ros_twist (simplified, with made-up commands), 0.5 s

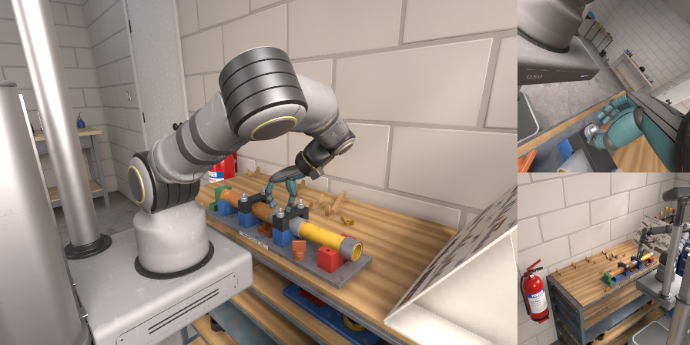R 330 -23 136, -5 11 -99, -33 94 12, 27, tips 13 18 105, 18 58 106, 4 58 105. Base. Camera -129 -468 411, 63 72 -28, 74 -67 -4

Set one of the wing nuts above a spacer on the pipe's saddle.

twist: {linear: {x: -0.001, y: 0.000, z: 0.005}, angular: {x: 0.00, y: 0.00, z: 0.00}}
gripper: {position: 0.025}
thumb: {thumb_x: 0.000, thumb_y: 0.000, thumb_z: 0.000}
index: {index_x: 0.000, index_y: 0.000, index_z: 0.000}
middle: {middle_x: 0.000, middle_y: 0.000, middle_z: 0.000}
cmd_vel: {linear: {x: 0.000, y: 0.000}, angular: {z: 0.000}}
